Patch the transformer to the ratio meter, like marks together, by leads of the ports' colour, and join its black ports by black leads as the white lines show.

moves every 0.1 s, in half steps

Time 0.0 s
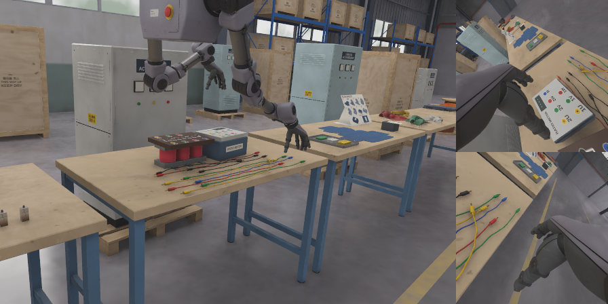C515 R586606679500600500571500570096t515488623i526605624m505606625r484606622l460602603e520526607 L486544742500600500429500430096t515512623i526395624m505394625r484394622l460398603e420535673

hold
R500506500e500506500 L500506500
R500520500e500520500 L500520500e500520500
R500536500e500534500 L500536500e500536500
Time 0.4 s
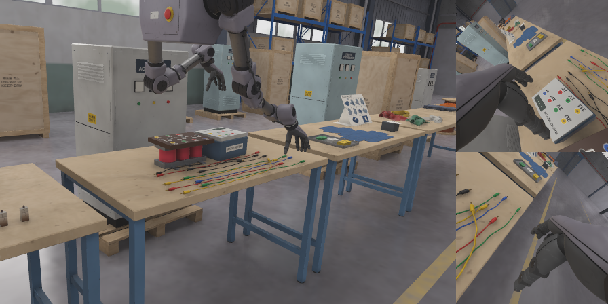C515 R586609679500600500571500570096t515488623i526605624m505606625r484606622l460602603e520528607 L486547742500600500429500430096t515512623i526395624m505394625r484394622l460398603e420536673

R500546500e501542501 L500548500e499544499
R500548500e504540501 L500548500e500544497
R500542500e500540500 L500542500e500542500
R500530500e494542497 L500530500e501538504
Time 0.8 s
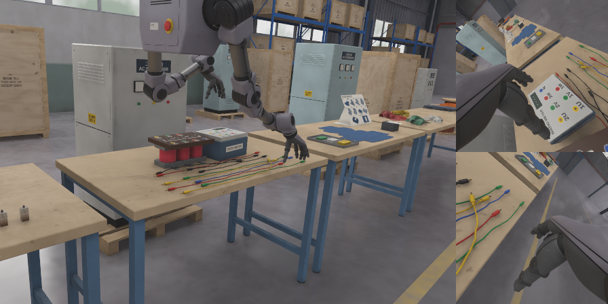C515 R586619679500600500571500570096t515488623i526605624m505606625r484606622l460602603e520536607 L486557742500600500429500430096t515512623i526395624m505394625r484394622l460398603e420546673

hold
R499502501 L500500500
hold
hold
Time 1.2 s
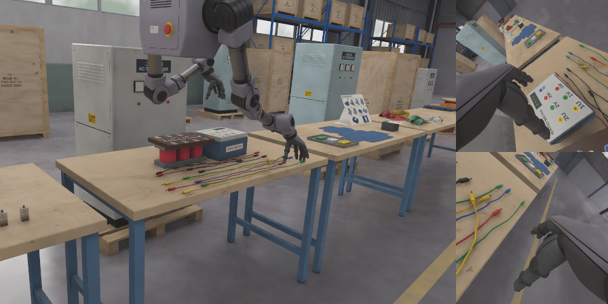C515 R586620679500600500571500570096t515488623i526605624m505606625r484606622l460602603e520539607 L486557742500600500429500430096t515512623i526395624m505394625r484394622l460398603e420548673

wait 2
Lm500508500r500502500
Lm500530494r502525500l502510504
Lm500553474r505555484l508539504
Li500501500m500551453r504559458l512561482
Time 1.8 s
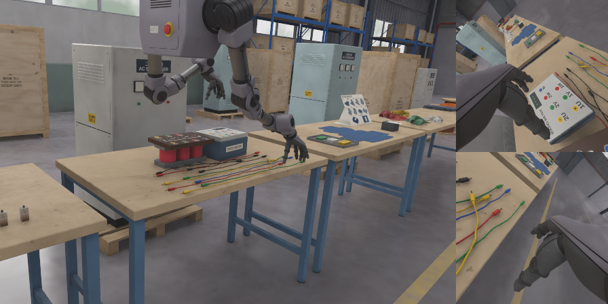C515 R586620679500600500571500570096t515488623i526605624m505606625r484606622l460602603e520539607 L486557742500600500429500430086t515512623i526395624m505427618r486422620l463413608e420548673

Lm500530457r502538446l510551455
Lr500511464l504523457
Li500499500r500501485
Lr500500495l500500493
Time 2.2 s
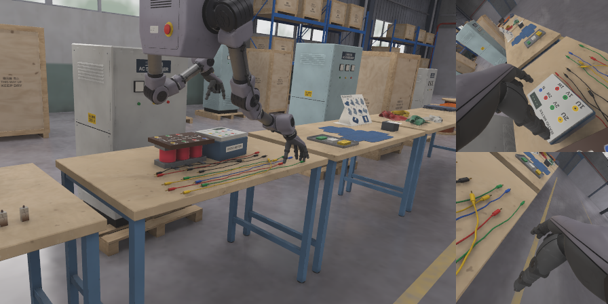C515 R586620679500600500571500570096t515488623i526605624m505606625r484606622l460602603e520539607 L486557742500600500429500430071t515512623i526395624m505456575r489459569l473462564e420548673

Ll500500496
Rm500491500r500498500
Rm500470494r502475500l502490504
Rm500447474r505445484l508461504
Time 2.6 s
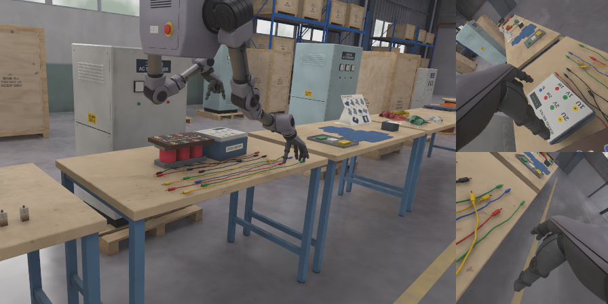C515 R586620679500600500571500570096t515488623i526605624m505601625r484604622l460602603e520539607 L486557742500600500429500430072t515512623i526395625m505457575r489460566l473462560e420548673

Ri500499500m500449453r504441458l512439482
Rm500470457r502462446l510449455
Rr500489464l504477457
Ri500501500r500499484
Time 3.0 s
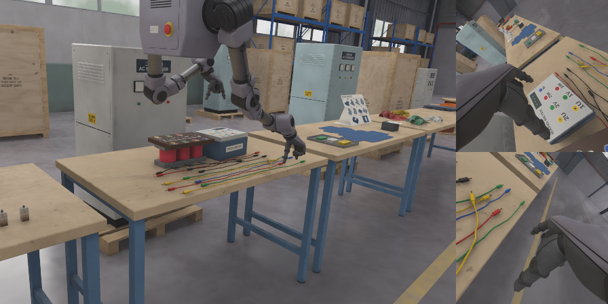C515 R586620679500600500571500570071t515488623i526604625m505544576r489540571l473536568e520539607 L486557742500600500429500430072t515512623i526395625m505457575r489460566l473462560e420548673

Rm500500498r500500495l500500493
Rl500500496
R504500496r500500499
R510500487501502501500
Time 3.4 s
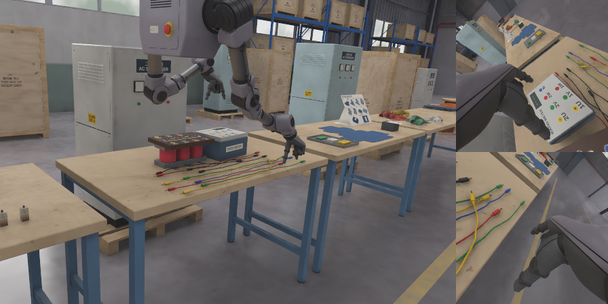C515 R586620679500600500571500570072t515488623i526605625m505544574r489540566l473538560e520540606 L486557742500600500429500430072t515512623i526395625m505457575r489460566l473462560e420548673

R519500473504502501500
R525498462507502502500
R532494452508500503500
R533488448511498503500
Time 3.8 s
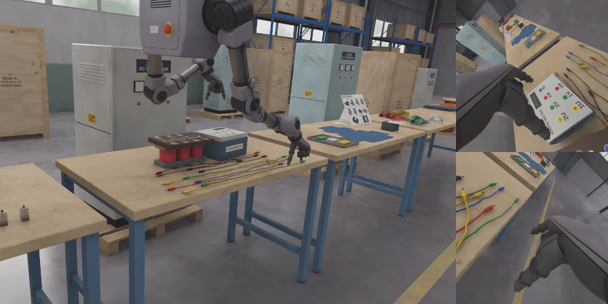C515 R591619671498600505572498569072t515488623i526605625m505544574r489540566l473538560e520543600 L486557742500600500429500430072t515512623i526395625m505457575r489460566l473462560e420548673

R535480444516496502500
R532472444520492500500
R525460448521486496500
R516444454524480493500
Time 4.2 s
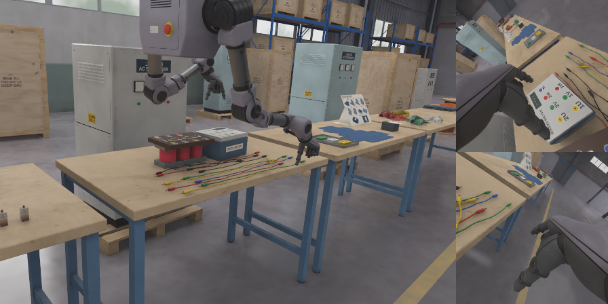C515 R597614661498599516569490572072t515488623i526605625m505544574r489540566l473538560e521549586 L486557742500600500429500430072t515512623i526395625m505457575r489460566l473462560e420548673

R502434462527476491500
R489422469529470486500
R475414474527466485500
R464410482527464485500
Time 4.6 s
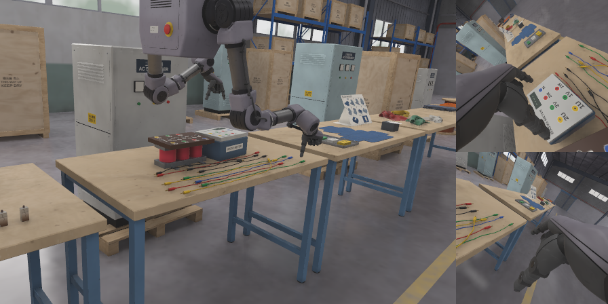C515 R596596654502593537549467581072t515488623i526605625m505544574r489540566l473538560e520553568 L486557742500600500429500430072t515512623i526395625m505457575r489460566l473462560e420548673

R452408488527462482500
R446414491526464483500
R442422492524466485500
R448436492519472488500
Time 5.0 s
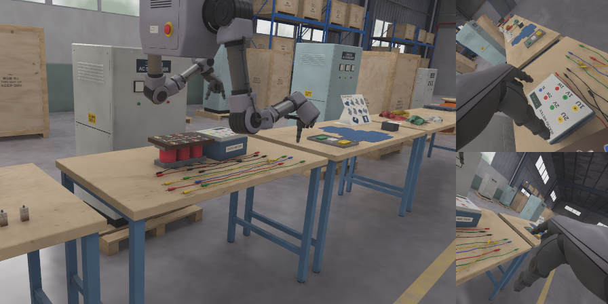C515 R586579652503585552524449582072t515488623i526605625m505544574r489540566l473538560e519554554 L486557742500600500429500430072t515512623i526395625m505457575r489460566l473462560e420548673

R456450495514478492500
R472468497509486494500
R484484498506492497500
R496496501
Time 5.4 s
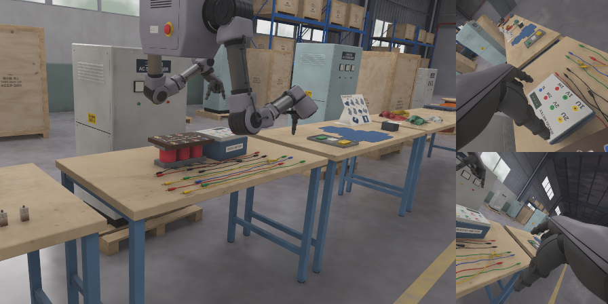C515 R577569651500580560508440580072t515488623i526605625m505544574r489540566l473538560e519553548 L486557742500600500429500430072t515512623i526395625m505457575r489460566l473462560e420548673

hold
hold
hold
L497506500497490497500t500497501i500503501
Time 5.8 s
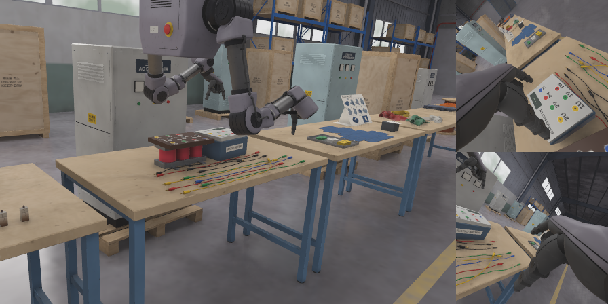C515 R578569651500580560508440579072t515488623i526605625m505544574r489540566l473538560e519553548 L486557742500600500429500430072t515512623i526395625m505457575r489460566l473462560e420548673

L494510503494480497500t500494501i499507501
L490516504492472494500t500491501i499509501
L489518505490464493500t500490500i499510500
L486522505489458491500t500490499i499510498
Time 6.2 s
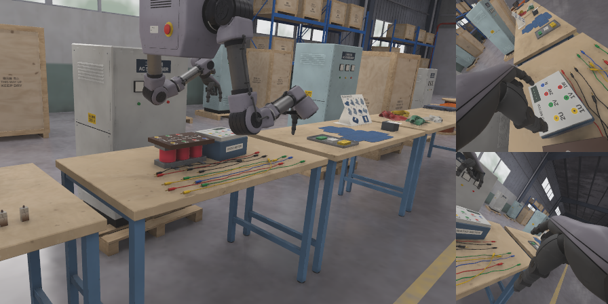C515 R578569651500580560508440579072t515488623i526605625m505544574r489540566l473538560e519553548 L484561743505600495444498417057t515503624i525405626m505457575r489460566l473462560e419549671

L486522505490454490500t500489494i499510494
L483524508492452489500t500489489i499510489
L483522508493454487500t500489486i499509487
L482522507495452489500t500490489i499509490
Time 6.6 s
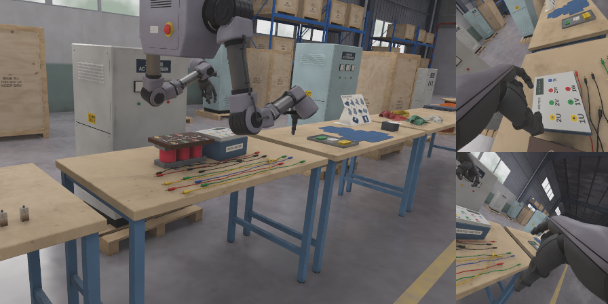C515 R578569651500580560508440579072t515488623i526605625m505544574r489540566l473538560e519553548 L481565744516598491476495403035t515488614i524420615m505457575r489460566l473462560e418550668

L482522507495452489500t500490495i499509495
L482522507496452487500t500490498i499510498
L480520508497452486500t500494500i499510500
L479518507500454486500i499505500
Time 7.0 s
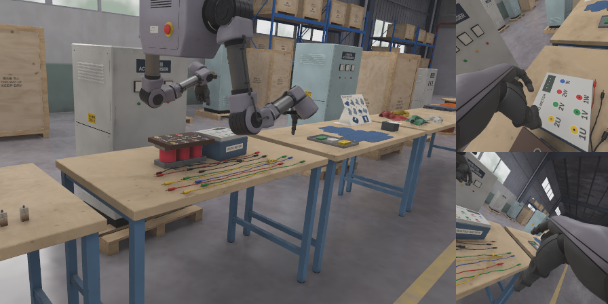C515 R578569651500580560508440579072t515488623i526605625m505544574r489540566l473538560e519553548 L477570746530595497516492402016t515476609i523433610m505457575r489460566l473462560e417551664

L477518508500454486500t500499500i500504500
L476518507502454484500
L476516507503454486500t500498500
L476516504506454486500t500497500i500501500
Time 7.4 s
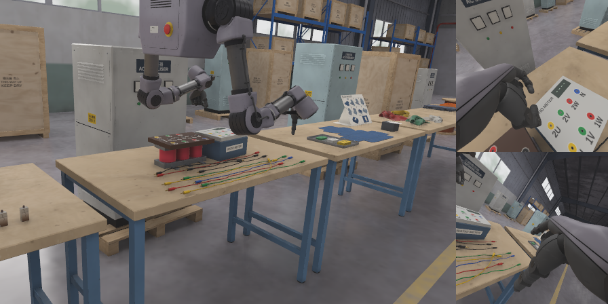C515 R578569651500580560508440579072t515488623i526605625m505544574r489540566l473538560e519553548 L472574748539591511547490413013t516475609i522436610m505457575r489460566l473462560e416552660

L477514505506460486500t500496500
L480512503506468489500t500495498i499506497m500500498r500500499l500500499
L486508503506474492500t500500499i500501500m500500499r500500501
L493504501503486494500t500499499i500502499r500500501
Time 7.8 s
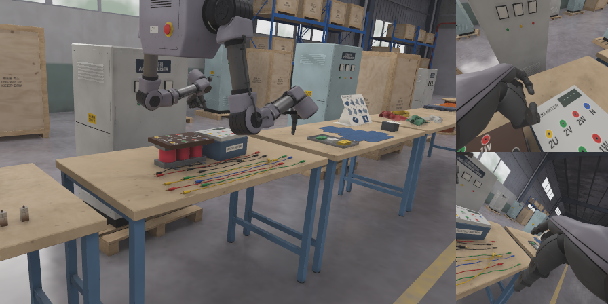C515 R578569651500580560508440579072t515488623i526605625m505544574r489540566l473538560e519553548 L468576749542588523564489424007t516470608i522439608m505457574r489460565l473462559e416553656

Lt500500501i500497502m500500501
Li500498501l500500501
hold
Li500499500
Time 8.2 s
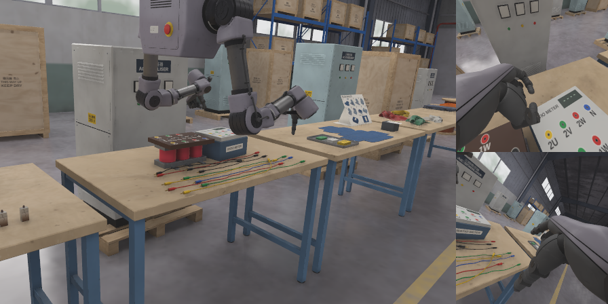C515 R578569651500580560508440579072t515488623i526605625m505544574r489540566l473538560e519553548 L468576749543587524565489425009t516471608i522437610m505457574r489460566l473462560e415553656

B502494501
B505484503
B509473505
L503502497 B512462506
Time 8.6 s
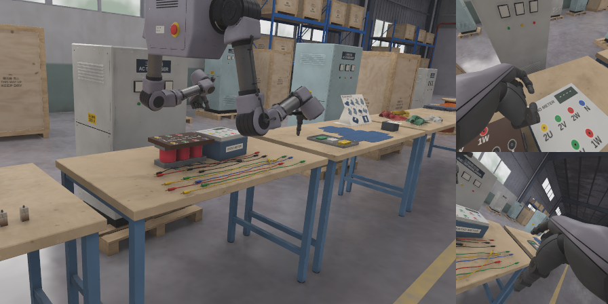C515 R584569649499580560507440579072t515488623i526605625m505544574r489540566l473538560e525553546 L474576746543587524566489426009t516471609i522436610m505457574r489460566l473462560e421553653

B515453508
B517447509
B519441510
B520438511
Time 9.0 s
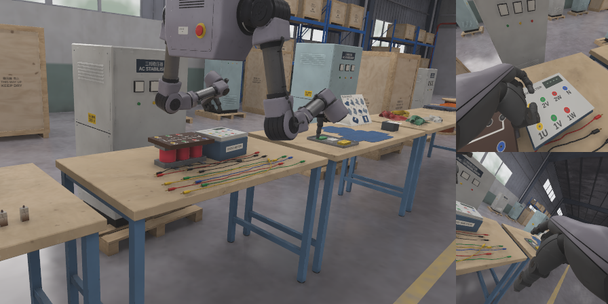C515 R602569642498580560505440580072t515488623i526605625m505544574r489540566l473538560e547553537 L489576736542587525568489427009t516471609i522436610m505457574r489460566l473462560e440553641

B520438511
B520440511
B519444510
B517449509
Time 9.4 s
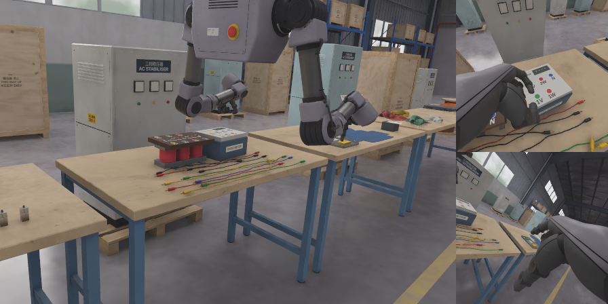C515 R628569633496580560502440580072t515488623i526605625m505544574r489540566l473538560e573553527 L512576723541587527570489430009t516471609i522436610m505457574r489460566l473462560e463553628

B514456508
B511466506
B508476504
B504487502
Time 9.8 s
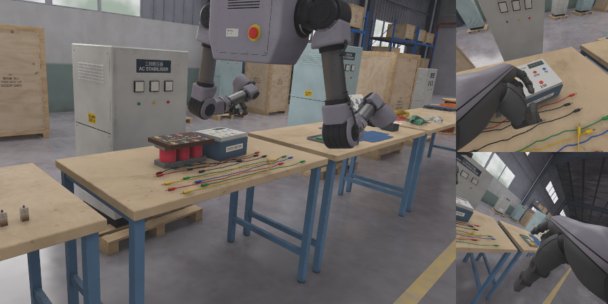C515 R640569629495580560501440580072t515488623i526605625m505544574r489540566l473538560e589553522 L522576717541587528571489431009t516471609i522436610m505457574r489460566l473462560e477553620

hold
hold
hold
hold
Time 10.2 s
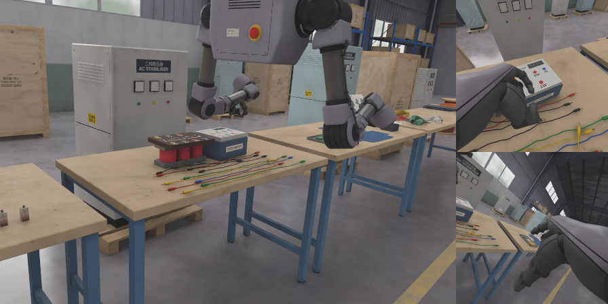C515 R640569629495580560501440580072t515488623i526605625m505544574r489540566l473538560e590553522 L522576718541587527571489431009t516471609i522436610m505457574r489460566l473462560e478553620

hold
hold
L500520497500496500500
L501540496500490500500
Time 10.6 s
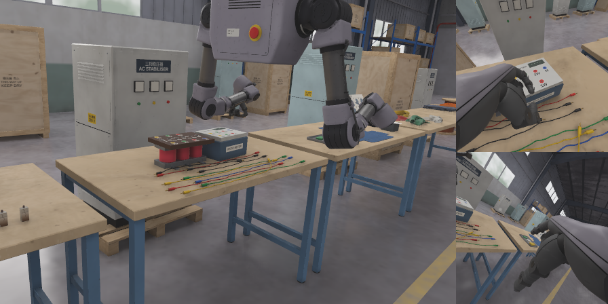C515 R640569629495580560501440580072t515488623i526605625m505544574r489540566l473538560e590553522 L522577717540587528572489432009t516471609i522436610m505457574r489460566l473462560e478553619

L500560494500488500500
L500574494501486501500
L499588493503486500500
L502594493503488500500
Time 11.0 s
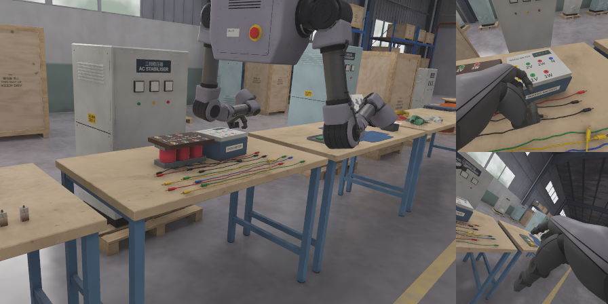C515 R640569629495580560501440580072t515488623i526605625m505544574r489540566l473538560e590553522 L522596716537587533579489440009t516471609i522436610m505457574r489460566l473462560e482554615

L499600496503490503500
L500600497501492501500
L500596497
L499594496
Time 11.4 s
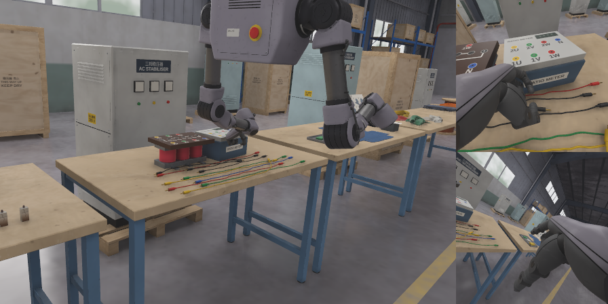C515 R640569629495580560501440580072t515488623i526605625m505544574r489540566l473538560e590553522 L522617716534587535582491444009t516471609i522436610m505457574r489460566l473462560e487555615

L500586497
L499574499499502499500
L500554500497502497500
L497538500
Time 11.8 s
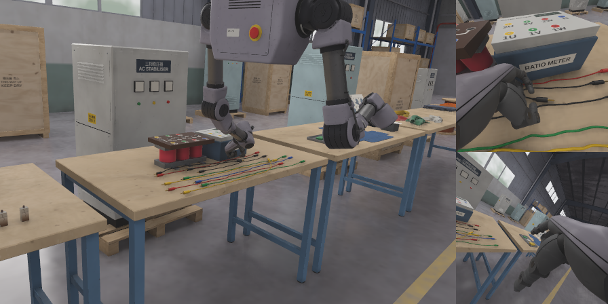C515 R640569629495580560501440580072t515488623i526605625m505544574r489540566l473538560e590553522 L522632715536587534581489443009t516471609i522436610m505457574r489460566l473462560e491554619

L500520500
L500506500499500501500
L500500500
hold
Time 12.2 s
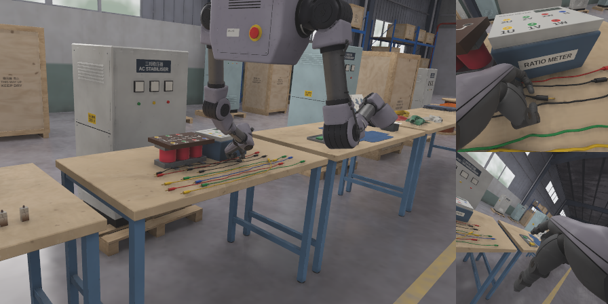C515 R640569629495580560501440580072t515488623i526605625m505544574r489540566l473538560e590553522 L522633715535587533581489443009t516471609i522436610m505457574r489460566l473462560e492554620

L500502503500502500500
L500506514500510500500
L500512525500516500500
L500516525500520500500
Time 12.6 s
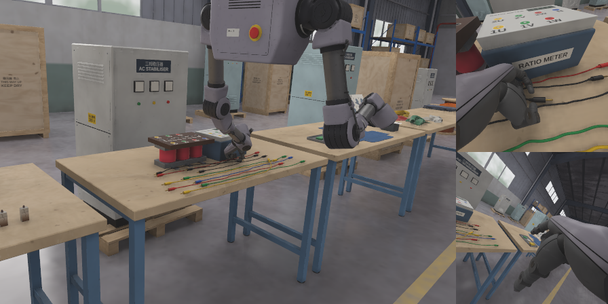C515 R640569629495580560501440580072t515488623i526605625m505544574r489540566l473538560e590553522 L522635719538587530576489437009t516471609i522436610m505457574r489460566l473462560e492553623

L498520518500522500500
L498524510500516500500
L500524506
L501516501
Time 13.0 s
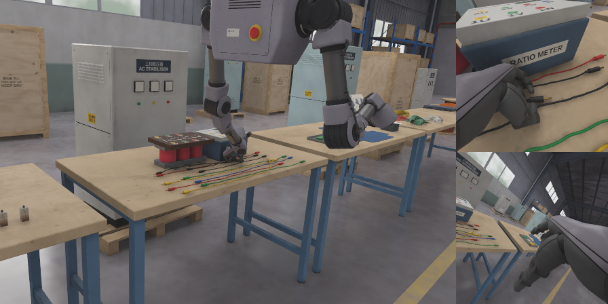C515 R640569629495580560501440580072t515488623i526605625m505544574r489540566l473538560e590553522 L522640721541587527570489430010t515471608i522436610m505457574r489460566l473462560e493552628

hold
Lt500500501
hold
L499506499500500500500r500500499
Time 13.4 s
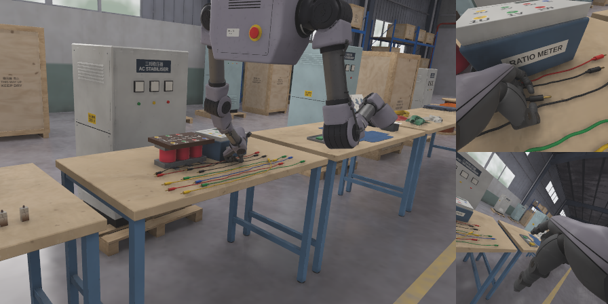C515 R640569629495580560501440580072t515488623i526605625m505544574r489540566l473538560e590553522 L522640721541587527570489430010t516471608i522436610m505457574r489460566l473462560e493552628

hold
hold
hold
L501504501t500499502
L501504504
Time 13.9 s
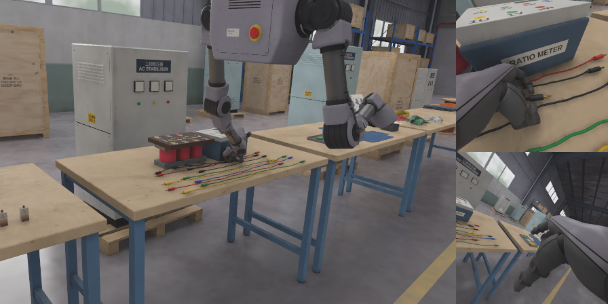C515 R640569629495580560501440580072t515488623i526605625m505544574r489540566l473538560e590553522 L522640721541587526570489429010t515472608i522436610m505457574r489460566l473462560e493552628

hold
L501504501r500500501
hold
Lt500498502
